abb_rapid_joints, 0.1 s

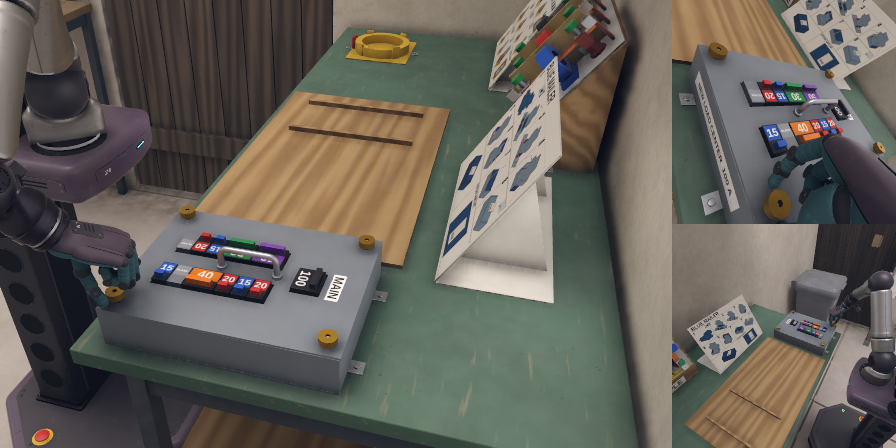R joints 52 37 -14 91 47 72 -128, 365 -345 91, 1 0 -100, 77 64 1, 11, tips 3 29 124, 28 65 125, 6 45 69, -10 42 62, -22 41 55. Torso joints 671. Base. Camera 844 -919 672, -21 80 -56, 96 26 1
MoveAbsJ [52.2,36.8,-14.1,91.1,47.5,71.9,-127.5], vmax, fine, tool0;
g_MoveTo 11.2;
Set_thumb [3.3,28.8,124.1];
Set_index [28.1,65.2,125.0];
Set_middle [6.3,44.7,69.5];
Set_ring [-9.9,42.1,61.6];
Set_little [-22.0,40.8,55.3];
Set_torso [670.8];
Set_base [0.0,0.0,0.0];

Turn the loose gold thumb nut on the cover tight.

g_MoveTo 0.0;
Set_thumb [5.3,40.8,123.1];
Set_index [27.1,54.2,123.0];
Set_ring [-9.9,42.1,61.8];
Set_little [-21.6,40.8,54.5];
